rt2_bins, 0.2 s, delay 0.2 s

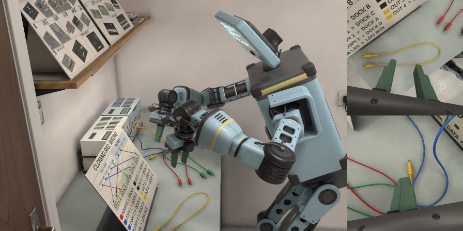R 596 -57 85, 22 45 -87, 90 -43 0, 0. L 440 407 224, 19 -22 -96, -75 -67 0, 33. Base. Camera 277 1650 900, 13 -92 -37, -99 -12 -5

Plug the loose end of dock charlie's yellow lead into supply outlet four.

0 128 129 127 128 128 128 255 128 128 128 128 128 128 179 128 128 128
